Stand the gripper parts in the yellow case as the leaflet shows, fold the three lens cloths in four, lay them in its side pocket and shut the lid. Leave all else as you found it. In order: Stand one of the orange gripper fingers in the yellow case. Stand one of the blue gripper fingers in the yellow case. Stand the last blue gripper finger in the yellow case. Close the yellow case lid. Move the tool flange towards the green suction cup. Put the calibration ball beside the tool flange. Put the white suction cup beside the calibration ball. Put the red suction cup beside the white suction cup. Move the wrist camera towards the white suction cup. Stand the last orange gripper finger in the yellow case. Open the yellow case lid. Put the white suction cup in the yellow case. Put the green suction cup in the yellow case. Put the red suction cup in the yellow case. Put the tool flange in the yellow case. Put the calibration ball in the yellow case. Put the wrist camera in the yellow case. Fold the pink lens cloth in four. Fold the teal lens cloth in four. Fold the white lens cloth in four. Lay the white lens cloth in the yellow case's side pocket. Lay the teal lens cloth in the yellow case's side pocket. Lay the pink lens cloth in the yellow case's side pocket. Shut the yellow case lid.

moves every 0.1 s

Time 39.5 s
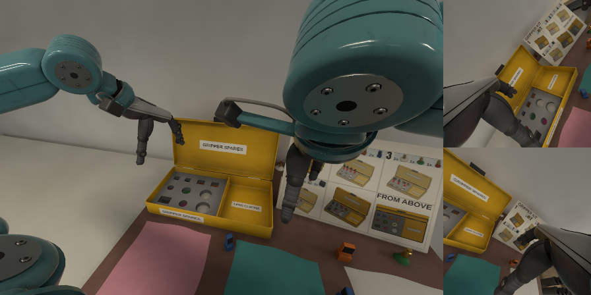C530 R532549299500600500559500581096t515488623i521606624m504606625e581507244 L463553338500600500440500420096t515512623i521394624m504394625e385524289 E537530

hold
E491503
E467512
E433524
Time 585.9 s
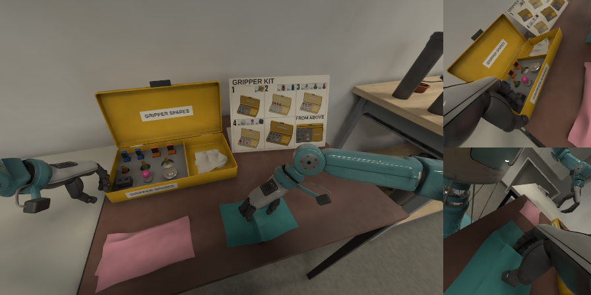C541 R528620310500600500404500474046t515513624i521575625m504575625e614559289 L418596312500600500475500403021t515471624i521435626m504436625e370540230 E486541

R501504500t500505500i500495500m500496500
Rt500505500i500495500m500496500
Rt500505500i500495500m500496500
Rt501505500i500495500m500496500
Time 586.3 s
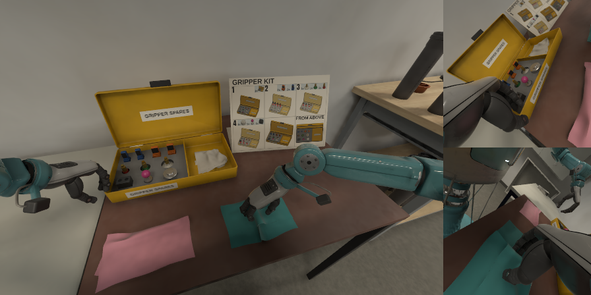C541 R528620310500600500404500474038t515516624i521569625m504570625e614559289 L418596312500600500475500403021t515471624i521435626m504436625e370540230 E486541

Rt501506500i500495500m500496500
R501503499i500495500m500496500
Rt500506500i500495500m500496500
Rt500506500i500494500m500496500
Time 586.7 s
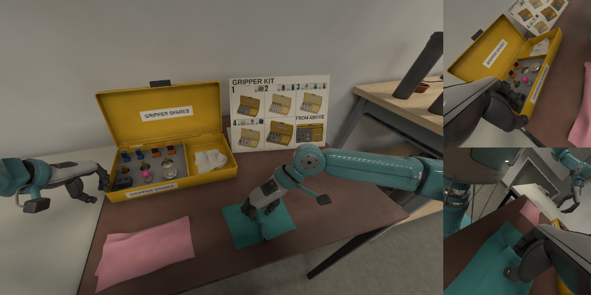C541 R528620310500600500404500474029t515520625i521564626m504565625e614559289 L418596312500600500475500403021t515471624i521435626m504436625e370540229 E486541

R500504500t500506500i500494500m500496500
Rt500506500i500494500m500496501
R501504500t500506500i500494500m500496501
Rt500507500i500494500m500495500
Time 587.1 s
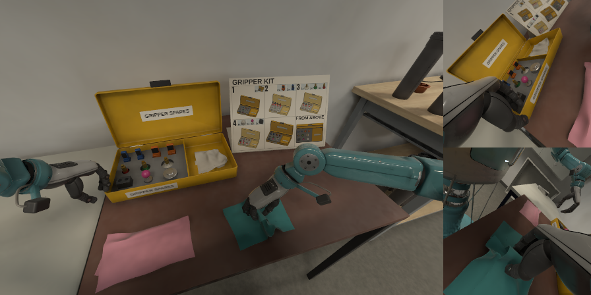C541 R528620310499600500404500474017t515526625i521557626m504559626e614559289 L418596312500600500475500403021t515471624i521435626m504436625e370540230 E486541

Rt500507500i500493500m500494500
Rt501507499i500493499m500494499
Rt501507499i500493498m500494499
R501503500t501506500m500495500
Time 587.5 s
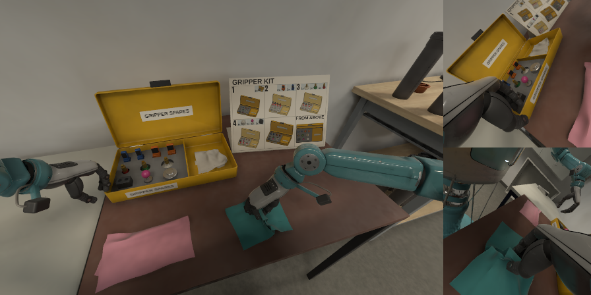C541 R528620310499600500404500474004t515532624i521549625m504552625e614559289 L418596312500600500475500403021t515471624i521435626m504436625e370540229 E486541

Rt500501500m500495500
R500504499m500495500
Rt501514496i499492497m500496498
Rt503528490i498484493m501493495
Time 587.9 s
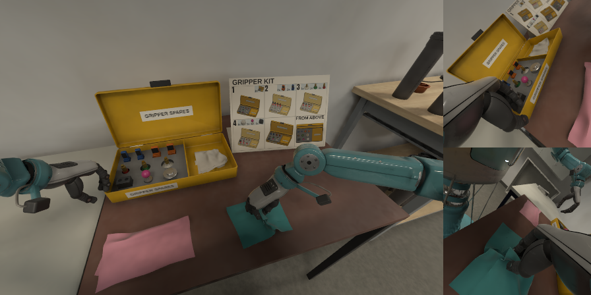C541 R528620310499600500404500474001t514532625i521549625m504549625e614559289 L418595312500600500475500403021t515471624i521435626m504436625e370540230 E486541

Rt505539482i497477488m501490493
R501503500
hold
R501504500
Ri497477487
